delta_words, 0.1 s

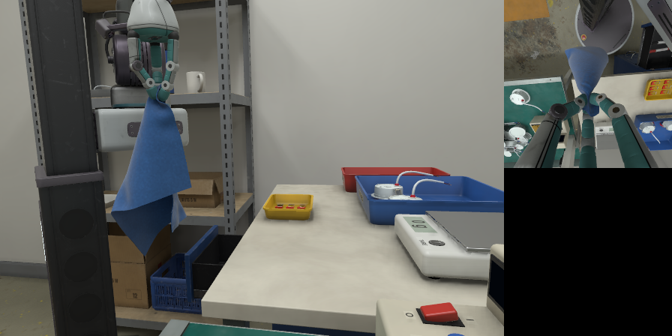R -141 -48 518, 0 100 1, 73 0 69, 0, tips 0 -5 124, 6 4 125, -5 3 127. Camera 987, 0 14 99, 100 3 0

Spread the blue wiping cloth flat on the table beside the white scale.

R down 39 away 1 tipaway 0 open 57t500534472i462479456m541477452
